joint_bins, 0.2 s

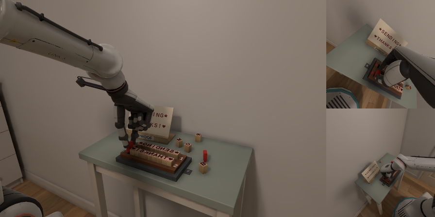R joints -27 -16 128 -21 48 -2, 439 188 891, -14 -11 -98, 92 34 -17, 6, tips 21 48 176, 22 86 178, 10 64 90, -14 61 80, -31 59 72. Torso joints 352. Base. Camera 115 -397 1238, 60 73 -33, 77 -64 -3

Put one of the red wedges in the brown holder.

130 128 130 130 124 127 0 128 128 128 128 128 128 128 128 128 128 128 128 128 128 128 128 128 128 128
